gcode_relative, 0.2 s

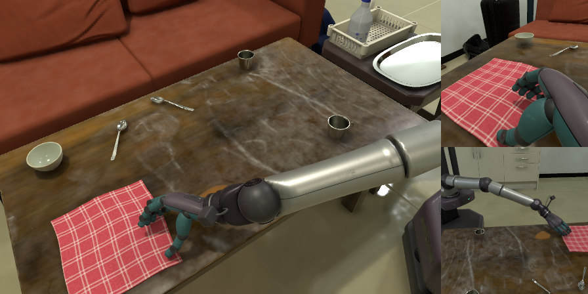R 915 254 31, 50 48 -72, 81 -56 20, 69, tips 15 5 125, 21 89 126, 4 89 125, -12 90 122, -28 91 109. Camera 691 525 639, 18 -65 -74, -98 -21 -5

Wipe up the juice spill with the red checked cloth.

G91 G1 X0.5 Y-0.1 Z-7.3 A0.0 B0.0 C0.0 S65.5
M100 (thumb) -0.1 3.3 0.0
M100 (index) 0.0 -2.8 0.0
M100 (middle) 0.0 -3.3 0.0
M100 (ring) 0.0 -3.4 0.0
M100 (little) 0.0 -3.0 0.8
